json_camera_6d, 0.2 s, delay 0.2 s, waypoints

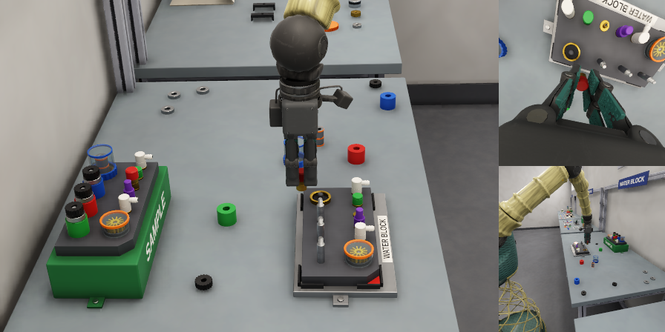R 87 10 1346, 5 86 52, -6 52 -85, 16. Camera 1684, -5 -85 -52
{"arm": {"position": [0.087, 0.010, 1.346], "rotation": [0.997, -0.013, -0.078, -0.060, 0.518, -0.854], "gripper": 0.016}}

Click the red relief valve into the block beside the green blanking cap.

{"arm": {"position": [0.173, 0.025, 1.332], "rotation": [0.997, -0.025, -0.079, -0.055, 0.517, -0.854], "gripper": 0.010}}
